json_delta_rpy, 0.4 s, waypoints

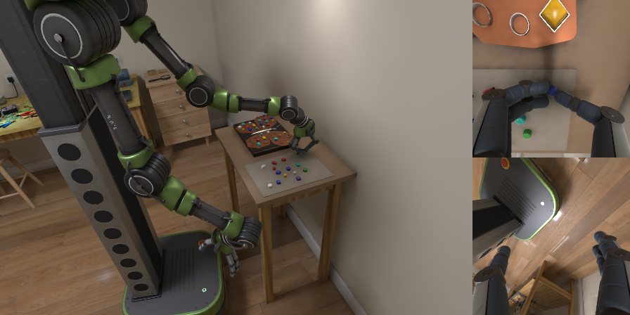R 257 -248 631, -29 8 -95, 73 -63 -28, 126, tips 0 -75 146, 12 74 147, -12 74 147. L 679 99 795, 0 -1 -100, 99 10 0, 7, tips 0 13 129, 12 -11 131, -12 -10 130. Base. Camera 329 -868 1505, 5 81 -58, 99 -12 -9

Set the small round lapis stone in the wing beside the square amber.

{"right": {"position": {"x": 0.0, "y": 0.1, "z": 0.0}}, "left": {"position": {"x": -22.2, "y": 36.2, "z": 35.2}, "rotation": {"roll": 0.2, "pitch": 1.9, "yaw": 0.0}, "grip": 0.03, "thumb": {"thumb_x": 0.0, "thumb_y": -1.0, "thumb_z": -0.5}, "index": {"index_x": 0.0, "index_y": 2.4, "index_z": -1.3}, "middle": {"middle_x": 0.0, "middle_y": 0.2, "middle_z": -0.1}}, "base": {"forward": 0.0, "left": -0.1, "turn_left": 0.0}}
